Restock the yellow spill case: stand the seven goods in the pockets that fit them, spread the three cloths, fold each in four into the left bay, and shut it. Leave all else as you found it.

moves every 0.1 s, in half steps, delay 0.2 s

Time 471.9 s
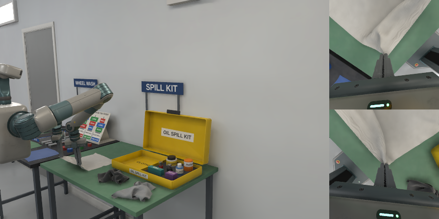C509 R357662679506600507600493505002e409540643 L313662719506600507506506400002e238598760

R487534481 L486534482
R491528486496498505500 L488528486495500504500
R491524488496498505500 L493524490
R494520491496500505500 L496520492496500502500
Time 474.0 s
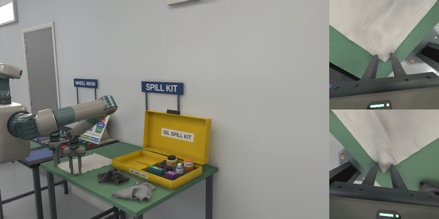C509 R354674672500600500600500505040e415556642 L306674715501600500506500400040e233604758

L498500499
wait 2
R501492496 L498492499
R501482496 L498482499
R501464498 L501464498
R501448498 L500448497
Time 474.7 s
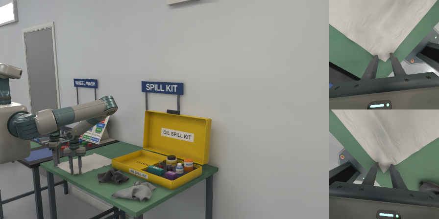C509 R354674672500600500600500505040e416557641 L305674715501600500506500400040e232604758

R502438501500498500500 L501438498
R503438502500496500500e500448483 L503436502502502501500
R508440509500490500500e497448483 L508438509502504501500
R517444515500486500500 L515442516500506500500
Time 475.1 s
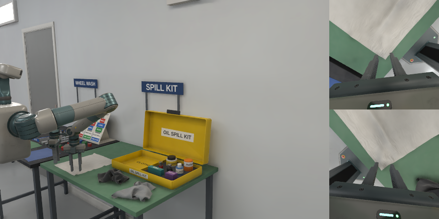C509 R354667672500600500600500505040e416551639 L305667715501600500506500400040e233600759

R527446527500476500500 L527446527499510502500
R537446537500468500503 L536446539499514502503
R544448545500460500500 L544446548500518500500
R548446550500456500500 L546446552500518500500
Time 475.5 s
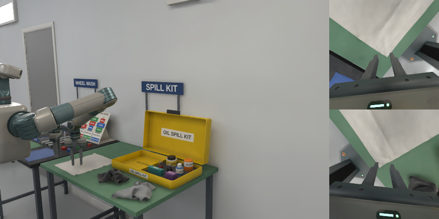C509 R357657674500600500599500513040e416543636 L308657718500600500503500400040e235595761

R549448551500456500500 L547446554501518498500
R551446552500456500500 L547446554502518501500
R551446552500456500500 L547446554502518501500
R551446552500456500503e503490490 L550446554500518500503e534464505
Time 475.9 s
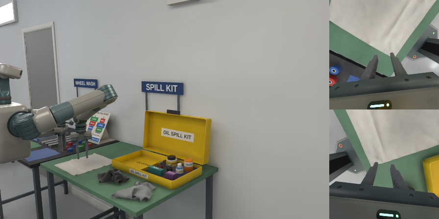C509 R364649682500600500593500536043e418539632 L315649726500600499493499400043e239589762

R549448551500456500500 L548446553501518498500
R549448551501454498500 L547446554501518498500
R548446550501454498500 L545446553501520498500
R549446551501456498500 L547446554501520498500
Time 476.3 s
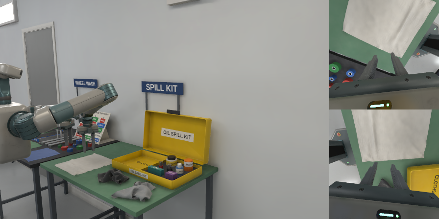C509 R373640691500600500582501558046e419537629 L323640736500600499482499402046e244584763

R549448551500456500500 L548446553503518500500
R546450549500458500500 L545448550503516500503
R541456542500462500500 L540454544502514501500
R534462535501470498500 L533462537500512500500
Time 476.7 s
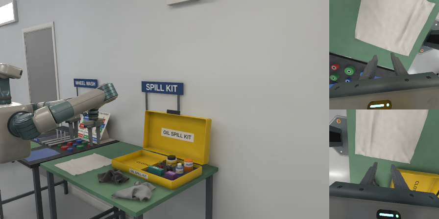C509 R381632700500600500564500576046e419537629 L331632745500600499472499404046e249579763

R524472525501478498500 L523472527500510500500
R517480515501484498500 L514480518
R510490507 L508488509501504498500
hold
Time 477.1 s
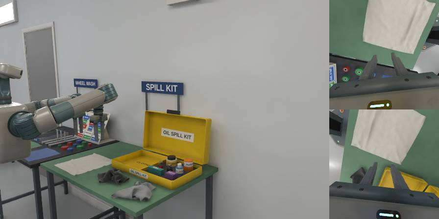C509 R387625707500600500549500587046e418537630 L337625752499600499465499406049e255575763

hold
hold
hold
R502504501500502500500 L503504500502502501500
R505512504500504500500 L508512503502504501497
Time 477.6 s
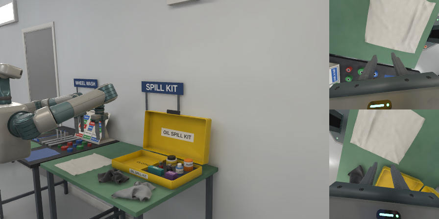C509 R388624708500600500545500589046e418537630 L338624753500600500463500407049e255575763

R512528511500508500500 L516528509500508500500
R519544519500510500496e495530524 L524544518500514500497
R527564527500514500500e494540528 L534564525500520500500
R534580535500518500497 L542580534501524498496
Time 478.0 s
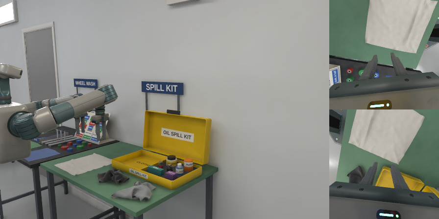C509 R389627709500600500548500588045e418539631 L340627754500600500460500408043e257575763

R539592541500522500500 L550594540501528498500e544538490
R542602544503524500497 L554600542501530498497
R543604546503524500500 L555604543503532500500
R542602544501524498500 L554602542503530500500
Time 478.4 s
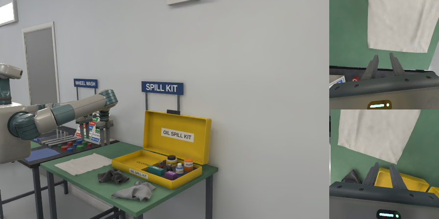C509 R395640716500600499556501583036e417546636 L347640760500600499448499415036e261581762

R537594537501520498500 L548594536503526500500
R530584530501516498500 L537584530501522498500
R520574520503512500500 L526574519
R512566511503508500497 L514566511502510497500
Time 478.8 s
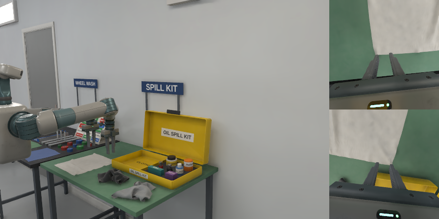C509 R402657723500600499567501575036e415559643 L356657767499600499435499424036e270588759

R505558504501504498497 L508558503
R501550498 L503550500
R498538499 L500536500
R500526497 L498526499
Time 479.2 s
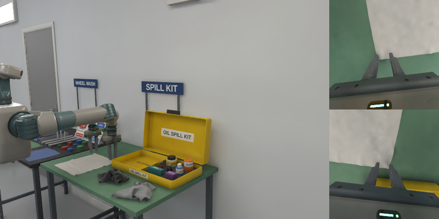C509 R404668725500600499570501572033e413568646 L358668769500600500430500428036e274594757

R500518497 L500516497
R500512497 L500512497
hold
L498504499500500500497
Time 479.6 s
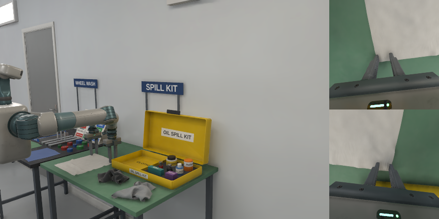C509 R404673725500600500570500572033e413571647 L358673769500600500430500428036e274597756

L498500499500500500496
L500500497500500500490
hold
L500500497500498500510
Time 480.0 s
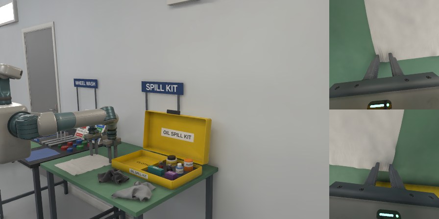C509 R404674725500600500570500572033e413572647 L358674769500600500430500428024e274598756

hold
hold
hold
R495502496500500500492 L498500496500500500495
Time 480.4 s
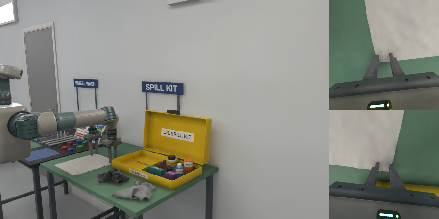C509 R404674725500600500570500572033e413572647 L358674769500600500431500428034e274598756

R495502494500500500490 L495500494
R493502492500500500493 L493500492502500501495
R493502490502500501490e499498502 L492500491e506502499
R493502490e499498502 L492500491500502500495e502496501
R491502488500500500493 L493500490
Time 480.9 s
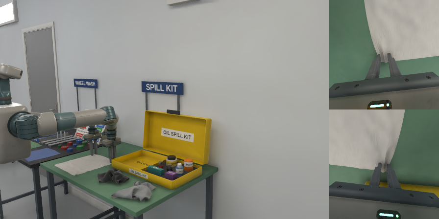C509 R404674725500600500570500572018e413572647 L358674769500600500431500428024e274598756

R489502487500500500493 L491500488500500500495
R489502487500500500495 L489500487
L491500488500500500495
R494502491
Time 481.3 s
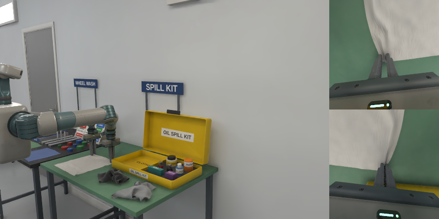C509 R402674724500600500570500572003e413570646 L357674768500600500430500428014e272597756

L498500496500500500497
hold
L498500499500500500497
hold
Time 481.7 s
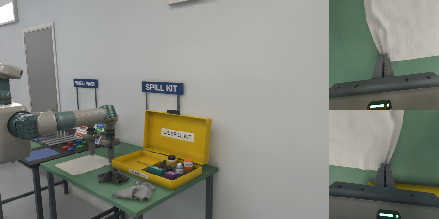C509 R401674723500600500570499572003e414569646 L356674766500600500431500428003e271597757

hold
R498494493 L496492495500500500504
R493486490 L493484492
R487470483 L486468485
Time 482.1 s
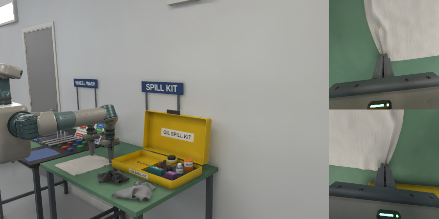C509 R401674723500600500570500572003e414569646 L356674767500600500431500428002e271597757

R482454477 L481452479
R475442469 L474442468
R466438462 L467436461
R457432451 L457434451
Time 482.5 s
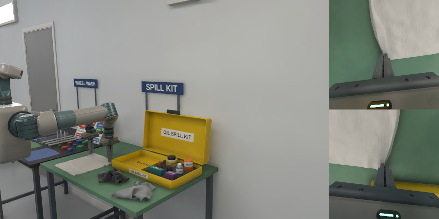C509 R399669720500600501570499572003e415566644 L354669764500600501431501428002e269596758

R450428443 L450428443
R445424437499498502500 L443426436
R440426433 L440426433
R439438431 L439438431e458472509
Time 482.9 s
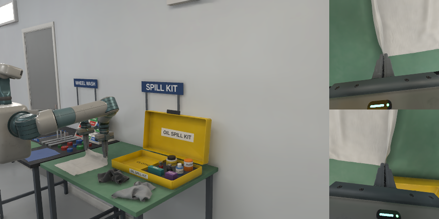C509 R392658713501600501570499572003e418557639 L347658757501600501431501428002e262592760

R439452431 L438450432
R441470435e500462483 L441468435
R443486436e498474489 L441486435
R443506436 L442506437
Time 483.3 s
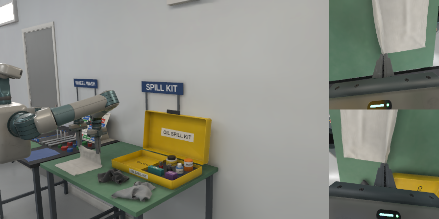C509 R382648702500600501569499572003e419547633 L337648746501600501431502428002e254587762

R445520437 L445522437
R445538437 L445538440
R446550438 L446550438
R443560438 L445560440
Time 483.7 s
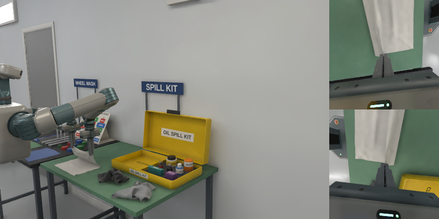C509 R373649692500600500569500572003e419543632 L327649736501600501431501428002e247588762

R445564440 L445564440
R448562442e490536527 L448562442
R452558447 L453558446
R464548458 L462548457
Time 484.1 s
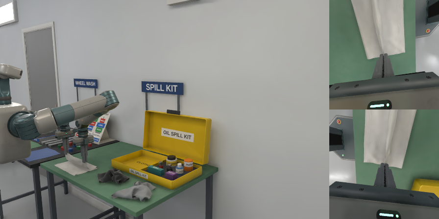C509 R364659683500600500569500572003e419548634 L318659727500600501431501428002e241593762

R472540467 L472540467499500502500
R481534476 L482534477
R486530482 L487530483
R489528487 L488526486
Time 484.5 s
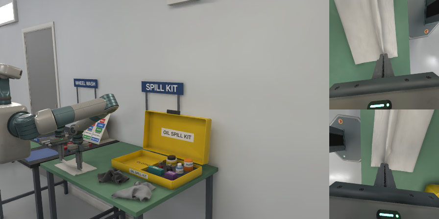C509 R358667676500600500569500572002e418553638 L312668721500600500431500428002e237599760

R491522488 L491522488
hold
R498506493
R500502497 L500502497
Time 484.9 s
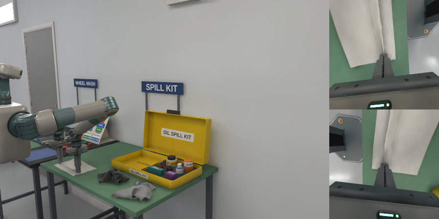C509 R356672675500600500569500572002e418557639 L310672719500600500431500428002e236602759

hold
hold
hold
hold
R503492500 L502490501
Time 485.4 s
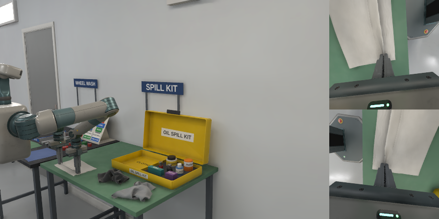C509 R356673674500600500569500572002e418558639 L310673718500600500431500428002e236602759

R506482505 L506482505
R513466512 L513466512e511472508
R519454519 L519454519501500498500e514468508
R529444529502500497500 L530442530504500495500
R539436538505500494500e499446484 L539436538506500495500
